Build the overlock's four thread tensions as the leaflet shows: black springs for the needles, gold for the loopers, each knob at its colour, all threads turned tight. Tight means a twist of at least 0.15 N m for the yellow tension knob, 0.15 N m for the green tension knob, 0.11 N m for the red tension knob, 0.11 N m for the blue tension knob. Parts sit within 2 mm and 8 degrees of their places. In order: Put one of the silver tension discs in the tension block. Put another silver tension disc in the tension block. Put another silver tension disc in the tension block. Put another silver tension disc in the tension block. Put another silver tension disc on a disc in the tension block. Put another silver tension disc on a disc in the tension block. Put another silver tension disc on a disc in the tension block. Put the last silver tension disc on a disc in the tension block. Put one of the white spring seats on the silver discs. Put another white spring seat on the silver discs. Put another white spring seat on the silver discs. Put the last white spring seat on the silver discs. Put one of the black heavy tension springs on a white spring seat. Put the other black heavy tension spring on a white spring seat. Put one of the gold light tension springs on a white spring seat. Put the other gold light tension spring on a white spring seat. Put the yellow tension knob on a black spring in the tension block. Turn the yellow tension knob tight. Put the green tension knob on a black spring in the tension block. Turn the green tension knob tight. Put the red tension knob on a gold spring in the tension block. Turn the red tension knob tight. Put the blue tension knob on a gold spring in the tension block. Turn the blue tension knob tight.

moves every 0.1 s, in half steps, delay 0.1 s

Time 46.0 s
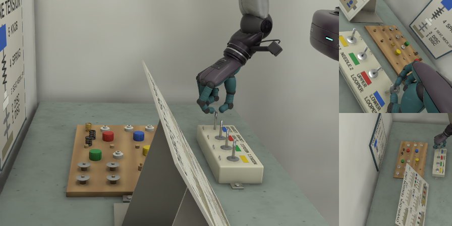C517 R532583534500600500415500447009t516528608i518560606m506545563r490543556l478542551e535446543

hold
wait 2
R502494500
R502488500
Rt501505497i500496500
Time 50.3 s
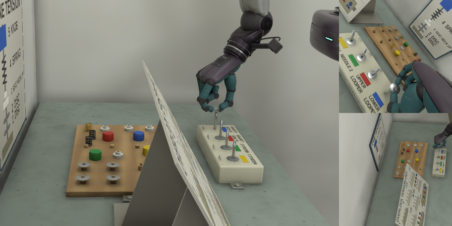C517 R531582534500600500415500448009t517529607i518562608m506545563r490543556l478542551e535446543

R502506500
R502506500
R502508500
R502512500
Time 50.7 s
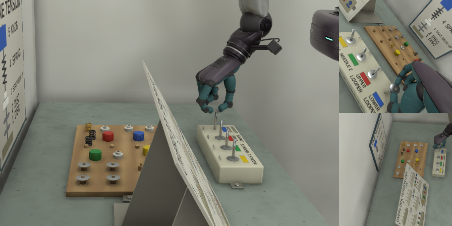C517 R531583534500600500415500447009t517530607i518562608m506545563r490543556l478542551e534447543

R500514500
R500514500
R500512500
R500512500
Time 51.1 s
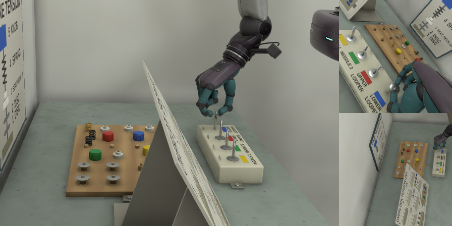C517 R531586534500600500415500448009t518529607i518562608m506545563r490543556l478542551e533449544

R500508500
R502506498
hold
R502500500
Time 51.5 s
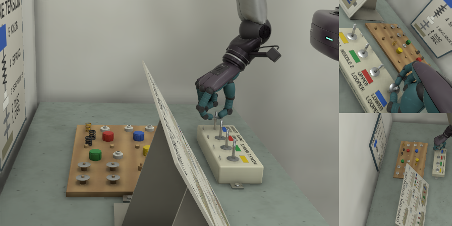C517 R531587534500600500415500447009t518529607i518562608m506545563r490543556l478542551e532451544

hold
hold
hold
hold
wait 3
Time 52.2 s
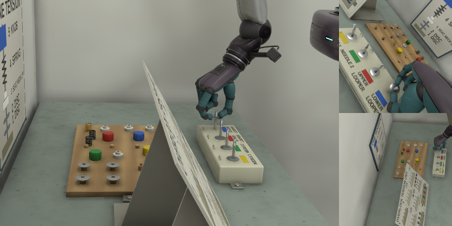C517 R531587534500600500415500447009t517529607i518562608m506545563r490543556l478542551e532451544

R504500500
hold
R502502500
hold
R502502498
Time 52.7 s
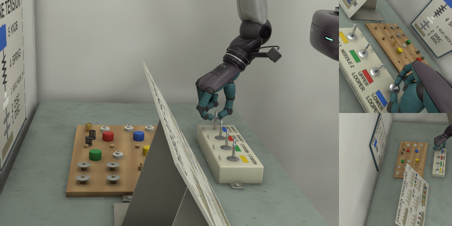C517 R531588534500600500415500448009t517529607i518562608m506545563r490543556l478542551e532452544

hold
R504500500
R504500502
hold
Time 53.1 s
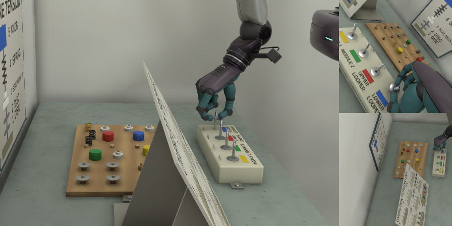C517 R532588534500600500415500448009t517530607i518562608m506545563r490543556l478542551e532452544

R502500502
R500500500
R500504500
R502508500
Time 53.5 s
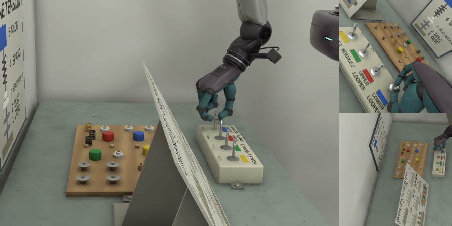C517 R532588534500600500415500448009t517530607i518563608m506545563r490543556l478542551e532452545

R502510500
R502510500
R502512500
R502512500
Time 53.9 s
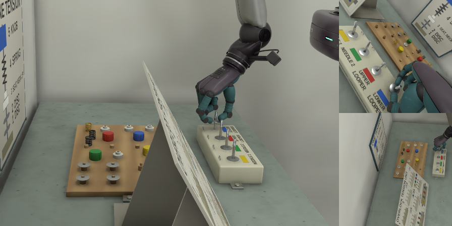C517 R532590534500600500415500448009t517530607i518563608m506545563r490543556l478542551e530455545

R502512500
R502510500
R502512500
R502512500
